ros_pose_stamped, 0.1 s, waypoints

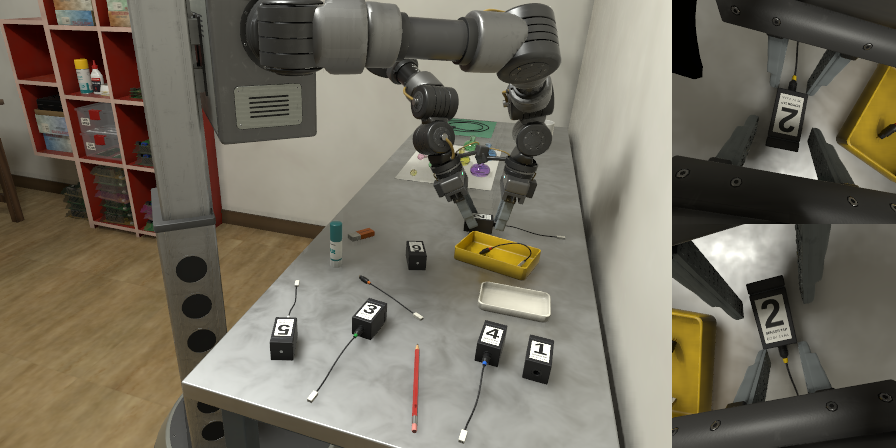R 574 -176 27, -14 10 -98, 56 83 0, 34. L 521 -139 32, 41 -28 -87, -56 -83 0, 60. Base. Camera -139 -1028 512, 31 85 -43, 94 -34 0
right_pose: {position: {x: 0.5744, y: -0.1762, z: 0.0274}, orientation: {x: -0.294, y: -0.952, z: -0.026, w: 0.083}}
right_gripper: {position: 0.0340}
left_pose: {position: {x: 0.5213, y: -0.1392, z: 0.0320}, orientation: {x: 0.923, y: -0.285, z: 0.247, w: 0.075}}
left_gripper: {position: 0.0597}
base: {forward: 0.0000, left: 0.0000, turn_left: 0.000}

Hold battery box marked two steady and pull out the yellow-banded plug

right_pose: {position: {x: 0.5726, y: -0.1756, z: 0.0194}, orientation: {x: -0.298, y: -0.951, z: -0.027, w: 0.084}}
left_pose: {position: {x: 0.5215, y: -0.1393, z: 0.0238}, orientation: {x: 0.924, y: -0.279, z: 0.250, w: 0.073}}
base: {forward: -0.0002, left: 0.0000, turn_left: 0.000}
